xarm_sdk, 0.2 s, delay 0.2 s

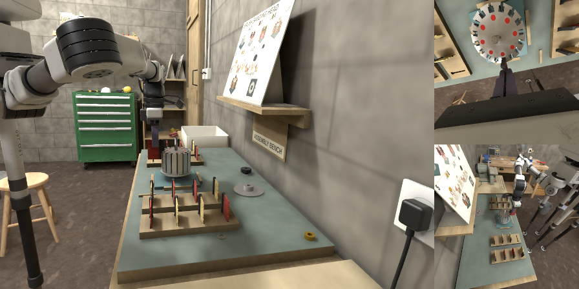R 573 109 165, 0 0 -100, 6 -100 0, 2. Base. Camera 632 -762 377, 17 96 -24, 99 -16 3
arm.set_servo_cartesian([573.3, 109.4, 164.8, 179.9, -0.1, 3.5])
arm.set_gripper_position(15)
base.move(0.0, 0.0, 0.0)

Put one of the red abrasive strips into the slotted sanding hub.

arm.set_servo_cartesian([572.2, 110.5, 128.8, 179.9, 0.0, 3.4])
arm.set_gripper_position(0)
base.move(-0.1, 0.0, 0.0)
